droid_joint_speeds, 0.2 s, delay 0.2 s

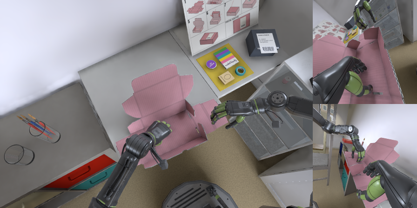R joints 52 81 -77 109 152 -34 -66, 388 -228 58, -4 55 -83, 64 66 40, 56, tips 15 11 124, 21 82 125, 4 82 125, -13 82 122, -28 84 109. L joints 56 30 -66 98 68 -63 -15, 466 13 18, 5 1 -100, -29 96 0, 49, tips 15 -15 124, 21 -79 125, 4 -79 125, -12 -80 121, -28 -82 109. Torso joints 388. Base. Camera 286 116 903, 34 -17 -92, -49 -87 -2

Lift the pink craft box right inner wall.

[-0.99, -0.11, 0.94, -0.27, 0.35, -0.42, -0.52, 0.42, 0.000, 0.000, 0.000, 0.000, 0.000, 0.000, 0.000, 0.000, 0.000, 0.000, 0.000, 0.000, 0.000, 0.000, 0.000, 0.02, 0.00, 0.01, 0.02, 0.01, -0.03, 0.02, 0.47, 0.000, 0.000, 0.000, 0.000, 0.000, 0.000, 0.000, 0.000, 0.000, 0.000, 0.000, 0.000, 0.000, 0.000, 0.000, -0.014, 0.000, 0.000, 0.00]
